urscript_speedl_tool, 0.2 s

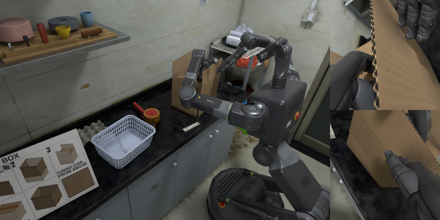R 450 643 1282, 27 96 -9, -91 29 30, 27, tips 55 104 74, 26 140 101, 4 151 106, -18 144 98, -40 123 85. L 262 707 1336, 0 100 0, -39 0 -92, 96, tips 15 8 122, 21 -104 125, 4 -106 125, -13 -107 122, -28 -105 102. Base. Camera 934, 1 60 80, 100 -2 0

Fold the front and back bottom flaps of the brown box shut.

speedl(in_tool([0.000, 0.000, 0.000, 0.00, 0.00, 0.00]), a=5) # right
rq_move(184) # right
set_thumb([0.000, 0.000, 0.000]) # right
set_index([0.000, 0.000, 0.000]) # right
set_middle([0.000, 0.000, 0.000]) # right
set_ring([0.001, 0.007, -0.011]) # right
set_little([0.000, 0.000, 0.000]) # right
speedl(in_tool([-0.002, 0.000, 0.001, 0.00, 0.00, 0.00]), a=5) # left
rq_move(0) # left
set_thumb([0.000, 0.000, 0.000]) # left
set_index([0.000, 0.000, 0.000]) # left
set_middle([0.000, 0.000, 0.000]) # left
set_ring([0.000, 0.000, 0.000]) # left
set_little([0.000, 0.000, 0.000]) # left
set_base([0.000, 0.000, 0.00])
